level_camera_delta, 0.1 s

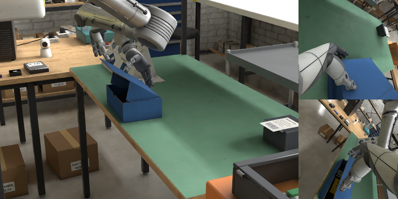R -186 457 1720, 17 98 2, -34 4 94, 104, tips 9 -10 133, 24 112 135, 7 112 136, -12 113 131. L -51 582 1849, -12 38 -92, -77 -62 -16, 103, tips 9 7 133, 25 -112 135, 7 -113 135, -11 -113 131. Base. Camera 1477, -1 35 94, 100 2 0

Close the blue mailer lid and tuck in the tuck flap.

R507499507499501506500t500500500i500500500m500500500r500499500 L500500500500500500499t501499500i500500500m500500500r500500500 B500500500
